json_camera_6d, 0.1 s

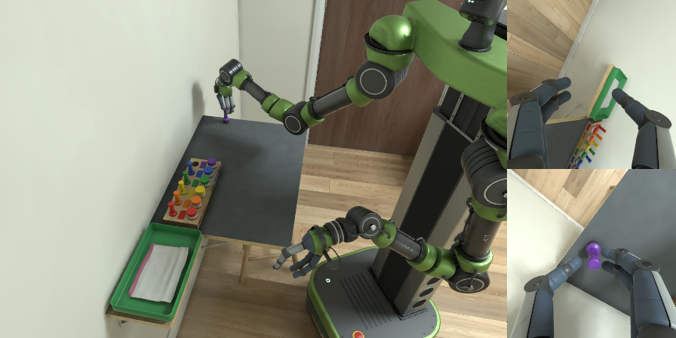R -127 -271 1698, 0 73 69, 55 58 -61, 28, tips 0 -23 145, 12 22 146, -12 22 147. L 91 265 1004, -67 67 32, -67 -35 -66, 60, tips 0 39 145, 12 -38 146, -12 -38 147. Base. Camera 1045, 0 -72 -69
{"right": {"position": [-0.127, -0.271, 1.698], "rotation": [0.837, -0.376, 0.397, 0.547, 0.575, -0.608], "gripper": 0.028, "thumb": [0.000, -0.023, 0.145], "index": [0.012, 0.022, 0.146], "middle": [-0.012, 0.022, 0.147]}, "left": {"position": [0.091, 0.265, 1.004], "rotation": [0.329, 0.649, -0.686, -0.667, -0.354, -0.655], "gripper": 0.060, "thumb": [0.000, 0.039, 0.145], "index": [0.012, -0.038, 0.146], "middle": [-0.012, -0.038, 0.147]}, "base": [0.000, 0.000, 0.000]}

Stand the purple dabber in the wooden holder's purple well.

{"right": {"position": [-0.127, -0.264, 1.704], "rotation": [0.837, -0.375, 0.398, 0.547, 0.576, -0.607], "gripper": 0.028, "thumb": [0.000, -0.023, 0.145], "index": [0.012, 0.022, 0.146], "middle": [-0.012, 0.023, 0.147]}, "left": {"position": [0.091, 0.265, 1.004], "rotation": [0.329, 0.650, -0.685, -0.667, -0.354, -0.656], "gripper": 0.060, "thumb": [0.000, 0.039, 0.145], "index": [0.012, -0.038, 0.146], "middle": [-0.012, -0.038, 0.147]}, "base": [0.000, 0.000, 0.000]}
